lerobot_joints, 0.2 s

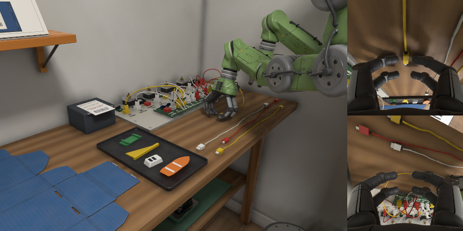R joints 3 -45 81 84 68 -148 -49, 403 -184 88, 12 12 -99, -34 94 7, 27, tips 18 -22 131, 18 21 131, -18 21 131, -18 -21 131. L joints -34 -17 78 36 33 -134 74, 439 39 6, 3 31 -95, -99 11 1, 24, tips 19 20 130, 18 -20 130, -18 -20 130, -18 20 130. Torso joints 647. Base. Camera -28 831 416, 60 -69 -41, -75 -66 1
{"right_j1.pos": 3.0, "right_j2.pos": -44.9, "right_j3.pos": 80.5, "right_j4.pos": 83.8, "right_j5.pos": 67.5, "right_j6.pos": -147.7, "right_j7.pos": -49.3, "right_grip.pos": 21, "right_thumb_x.pos": 17.9, "right_thumb_y.pos": -21.7, "right_thumb_z.pos": 131.2, "right_index_x.pos": 18.4, "right_index_y.pos": 21.1, "right_index_z.pos": 130.7, "right_middle_x.pos": -18.4, "right_middle_y.pos": 21.4, "right_middle_z.pos": 130.7, "right_ring_x.pos": -18.4, "right_ring_y.pos": -21.3, "right_ring_z.pos": 130.9, "left_j1.pos": -33.9, "left_j2.pos": -16.9, "left_j3.pos": 77.8, "left_j4.pos": 36.4, "left_j5.pos": 33.1, "left_j6.pos": -134.0, "left_j7.pos": 73.9, "left_grip.pos": 19, "left_thumb_x.pos": 18.6, "left_thumb_y.pos": 20.3, "left_thumb_z.pos": 130.4, "left_index_x.pos": 18.4, "left_index_y.pos": -20.1, "left_index_z.pos": 130.5, "left_middle_x.pos": -18.4, "left_middle_y.pos": -19.8, "left_middle_z.pos": 130.1, "left_ring_x.pos": -18.4, "left_ring_y.pos": 19.9, "left_ring_z.pos": 130.3, "t1.pos": 647.1, "forward.pos": 0.0, "left.pos": 0.0, "turn_left.pos": 0.0}

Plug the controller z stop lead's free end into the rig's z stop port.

{"right_j1.pos": 3.0, "right_j2.pos": -44.8, "right_j3.pos": 80.5, "right_j4.pos": 83.7, "right_j5.pos": 67.5, "right_j6.pos": -147.7, "right_j7.pos": -49.3, "right_grip.pos": 21, "right_thumb_x.pos": 17.9, "right_thumb_y.pos": -21.7, "right_thumb_z.pos": 130.5, "right_index_x.pos": 18.4, "right_index_y.pos": 21.8, "right_index_z.pos": 130.4, "right_middle_x.pos": -18.4, "right_middle_y.pos": 21.5, "right_middle_z.pos": 130.6, "right_ring_x.pos": -18.4, "right_ring_y.pos": -20.4, "right_ring_z.pos": 131.1, "left_j1.pos": -33.9, "left_j2.pos": -16.9, "left_j3.pos": 77.3, "left_j4.pos": 36.6, "left_j5.pos": 32.6, "left_j6.pos": -133.2, "left_j7.pos": 73.5, "left_grip.pos": 19, "left_thumb_x.pos": 18.6, "left_thumb_y.pos": 20.2, "left_thumb_z.pos": 130.4, "left_index_x.pos": 18.4, "left_index_y.pos": -19.7, "left_index_z.pos": 130.5, "left_middle_x.pos": -18.4, "left_middle_y.pos": -20.1, "left_middle_z.pos": 130.3, "left_ring_x.pos": -18.4, "left_ring_y.pos": 20.1, "left_ring_z.pos": 130.4, "t1.pos": 647.1, "forward.pos": 0.0, "left.pos": 0.0, "turn_left.pos": 0.0}
